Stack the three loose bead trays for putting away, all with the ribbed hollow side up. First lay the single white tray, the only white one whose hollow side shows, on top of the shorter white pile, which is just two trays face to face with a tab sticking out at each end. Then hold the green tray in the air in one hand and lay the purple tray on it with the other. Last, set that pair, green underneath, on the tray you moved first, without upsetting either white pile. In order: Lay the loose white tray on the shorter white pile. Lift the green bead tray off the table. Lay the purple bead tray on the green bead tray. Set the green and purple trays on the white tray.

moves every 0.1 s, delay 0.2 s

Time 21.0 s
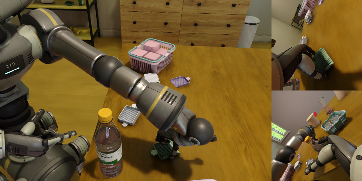C537 R451595344542515589584530455061t513489603i513589604m505537562r491534556l482532550e359641309 L525652369476597490537500407041t513497604i512424605m505464562r491466556l482467550e480588390

Li501513500m500500497l501499498
Lm500500497r500500498l501500498
Lr500500498
Lt501488500m500500497r500500498l500500498
L500499500
L500493500m500500498r500500498l500500498
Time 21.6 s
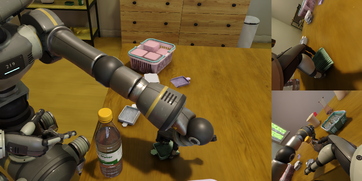C537 R451595344542515589584530455061t513489603i513589604m505537562r491534556l482532550e359641309 L525652369476597490537500407039t512496605i513424605m505463557r492466552l483467547e480588390

L500487500500498500500m500500498r500500498l500500498
L499488502500492500500
L498492504500486501500
L498495505500483501500m500499499r500499499l500499499
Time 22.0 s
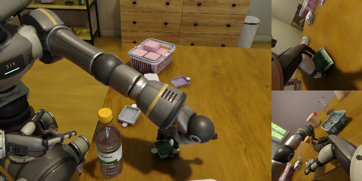C537 R451595344542515589584530455061t513489603i513589604m505537562r491534556l482532550e359641309 L525649369476597490540500408039t513496605i513424605m505463554r492466549l482467544e479584389

L498496504500482500500
L498496504500481500500
L498497504500481500500
L499497504500481500500i500512500r500499499l500499499
